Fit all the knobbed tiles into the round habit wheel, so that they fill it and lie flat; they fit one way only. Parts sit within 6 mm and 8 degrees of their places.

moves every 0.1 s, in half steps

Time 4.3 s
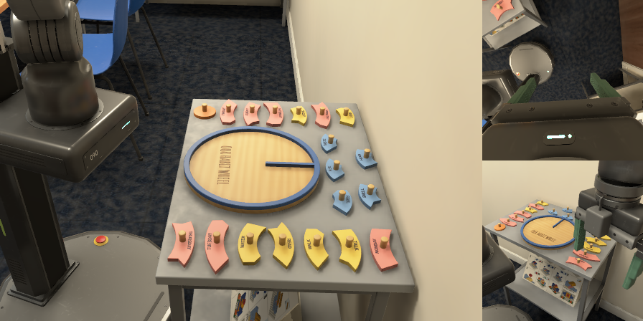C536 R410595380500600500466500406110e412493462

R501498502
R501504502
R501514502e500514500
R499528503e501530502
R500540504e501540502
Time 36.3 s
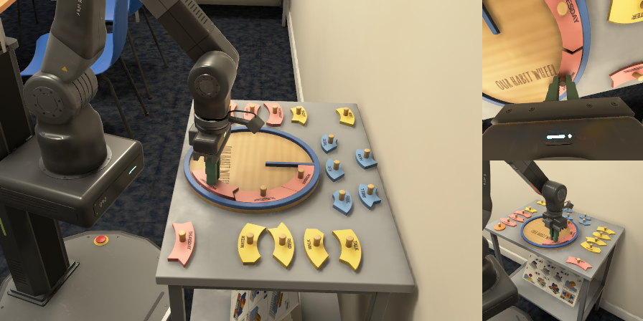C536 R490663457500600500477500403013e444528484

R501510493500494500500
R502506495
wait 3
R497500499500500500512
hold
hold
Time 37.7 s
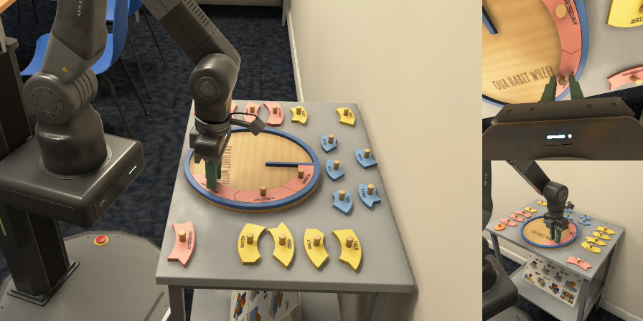C536 R490663456499600500480500402025e444528484

R500462504
R504468518500496500500
R510482538500494500500
R516494564500490500500
R522498590500484500500
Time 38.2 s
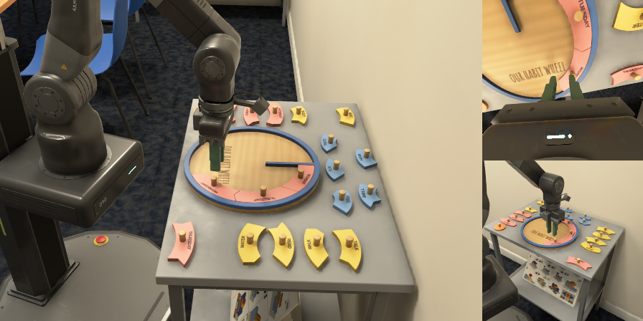C536 R492656464500600500484500401025e438526488

R527500609500482500500
R531500616502482499500
R532500620502480499500
R531498621502480499500
R531500621502480499500
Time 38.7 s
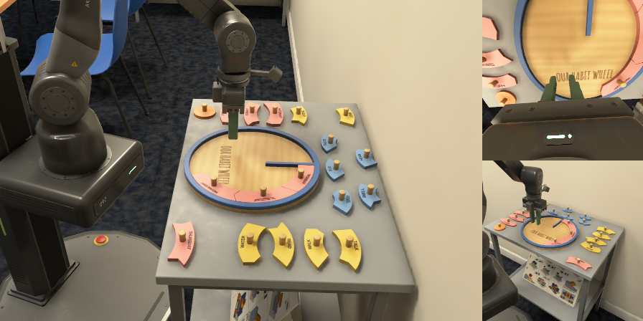C536 R500656495500600499502499400025e440527499

R532500620502480499500
R532500620502480499500
R531500618502480499500
R529500608503482501500
R525498592503484501500
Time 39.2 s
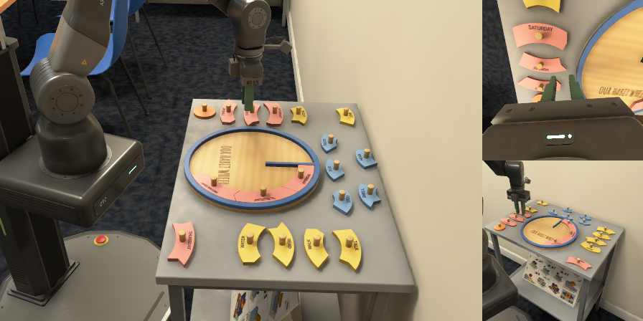C536 R508656526500600499519499402025e446531512

R518504569502488499500
R509512540
R504516518502498499500
R502518504
R500514500
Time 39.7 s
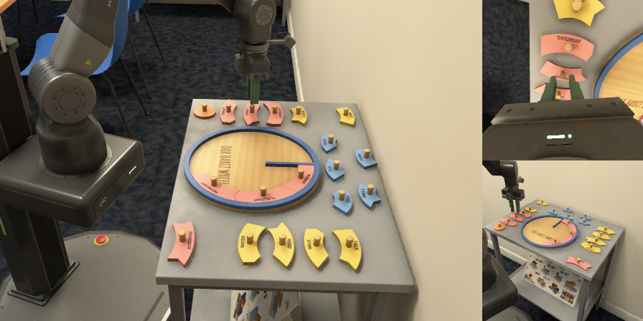C536 R511659537500600500525500403025e450534518

R499506498
hold
R499500498
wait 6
R498498496
hold
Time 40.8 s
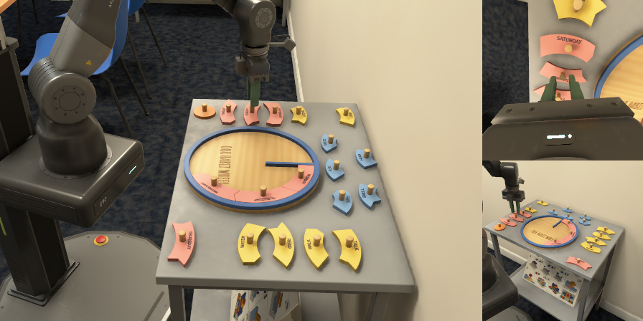C536 R511660537500600500525500403025e450534519

hold
hold
R497516499
R497530499
R499530498
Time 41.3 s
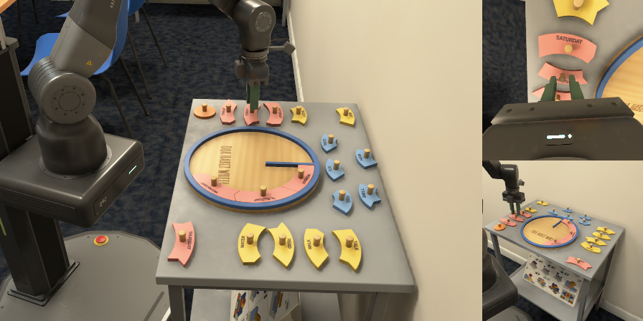C536 R511663537500600500525500403025e452535520

R499522498500500500484
hold
hold
R497498499
hold
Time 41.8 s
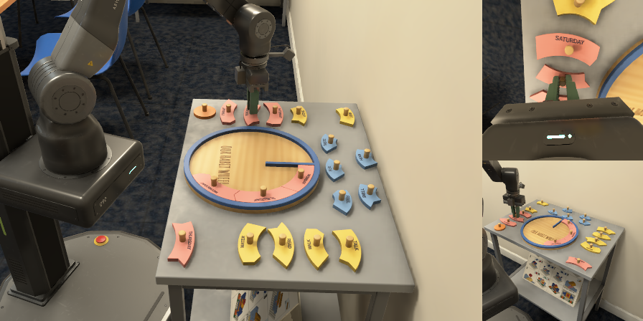C536 R511667537500600500525500403013e454537521

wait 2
R499498498500500500496
R499494498
R499480498
R499462498
R499448498
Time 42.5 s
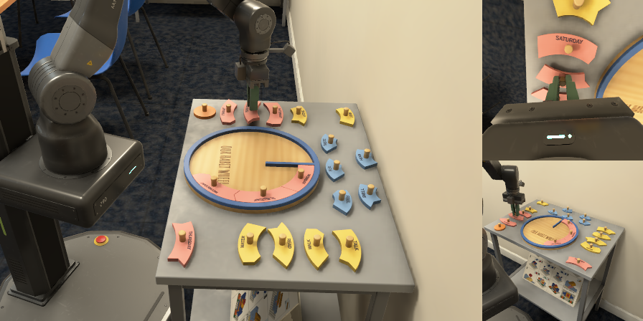C536 R511663537500600500525500403012e452535519

R499444498500502500500
R501460493500510500500
R505480484500522500500
R513494471500542500500
R520498459500562500500
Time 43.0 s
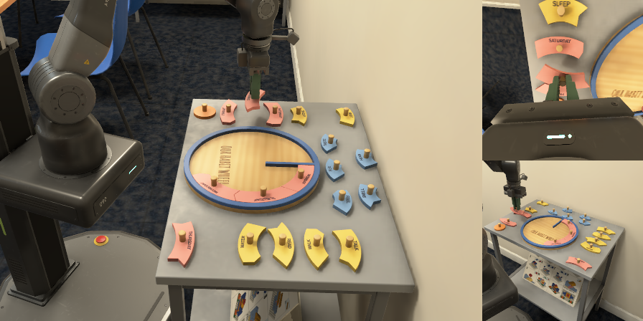C536 R512654534500600500513500401012e448532515

R524498450500578500500
R528498444500590500500
R530498438500594500500
R530500438499596498500
R528500439499596498500
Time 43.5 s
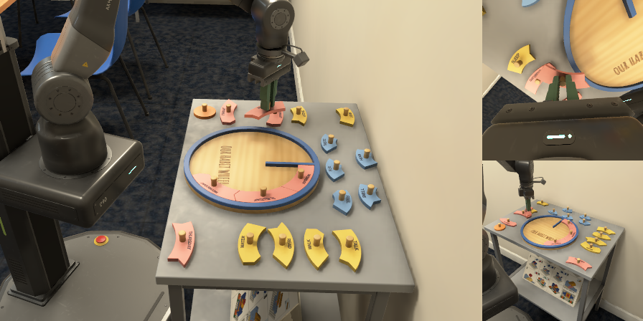C536 R521654519500600500432500427012e453533510

R528498439500596500500
R530498438500596500500
R530498438498596501500
R530498438497596499500
R528500439499596498500
